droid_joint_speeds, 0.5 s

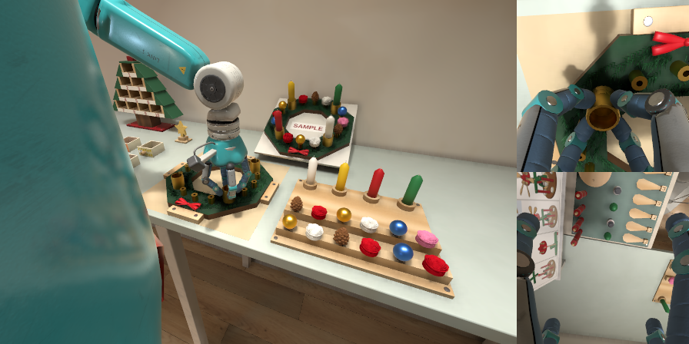R joints 101 56 -73 75 -74 104 133, 521 -255 407, 0 0 -100, 0 100 0, 126, tips 0 -73 123, 72 0 123, 0 72 123, -72 0 123. L joints 22 88 -55 122 -111 62 -149, 286 436 37, 0 1 -100, -97 24 1, 23, tips 0 18 122, 18 0 122, 0 -18 123, -18 0 123. Torso joints 555. Base. Head 57 31. Camera 126 75 314, 47 72 -51, 83 -55 0

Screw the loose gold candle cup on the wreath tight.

[0.00, 0.00, 0.00, 0.00, 0.00, 0.00, 0.00, 0.00, 0.000, 0.000, 0.000, 0.000, 0.000, 0.000, 0.000, 0.000, 0.000, 0.000, 0.000, 0.000, -0.08, -0.03, 0.11, 0.00, -0.02, 0.06, 1.14, 0.76, 0.000, 0.014, 0.003, 0.017, -0.002, 0.005, 0.000, -0.018, 0.004, -0.016, -0.002, 0.005, 0.000, 0.000, 0.000, 0.000, 0.00, 0.00]
